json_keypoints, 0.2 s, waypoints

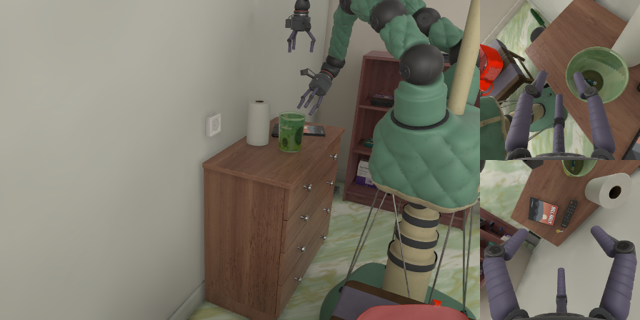R 686 -74 393, 0 0 -100, 0 100 0, 102. L 517 59 197, 2 70 -71, 100 1 3, 51. Camera -448 1352 627, 66 -64 -39, -68 -73 3
{"right": {"points": [685.9, -74.2, 513.3, 685.7, -135.2, 393.3, 685.6, -13.3, 393.3]}, "left": {"points": [514.4, -25.0, 282.9, 551.8, 59.3, 198.4, 481.3, 58.5, 195.9]}}

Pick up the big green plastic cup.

{"right": {"points": [685.7, -73.9, 513.4, 685.6, -135.0, 393.5, 685.5, -13.1, 393.3]}, "left": {"points": [515.7, -33.7, 279.1, 555.8, 49.5, 194.8, 485.3, 51.5, 192.8]}}
